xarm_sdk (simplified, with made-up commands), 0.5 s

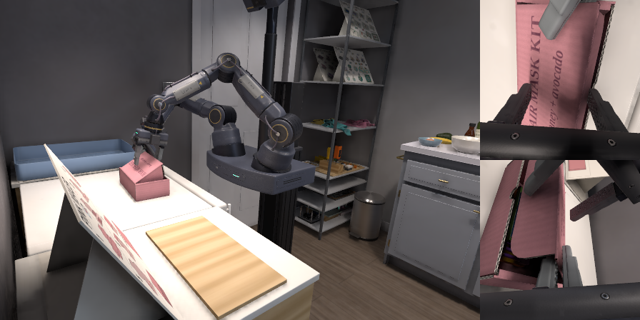R 494 -178 949, 57 72 -39, 53 3 85, 6. L 488 -98 953, 20 -1 -98, -98 6 -21, 70. Base. Camera 906 921 1271, -63 -73 -27, -76 64 5
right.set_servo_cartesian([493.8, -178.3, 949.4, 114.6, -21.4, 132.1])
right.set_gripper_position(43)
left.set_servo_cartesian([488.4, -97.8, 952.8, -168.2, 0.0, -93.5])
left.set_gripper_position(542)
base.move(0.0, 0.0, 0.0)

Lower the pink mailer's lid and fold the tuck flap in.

right.set_servo_cartesian([487.6, -177.1, 940.8, 108.6, -16.0, 134.4])
right.set_gripper_position(0)
left.set_servo_cartesian([464.9, -94.8, 946.2, -165.1, -0.1, -93.6])
left.set_gripper_position(538)
base.move(-0.1, 0.0, 0.0)
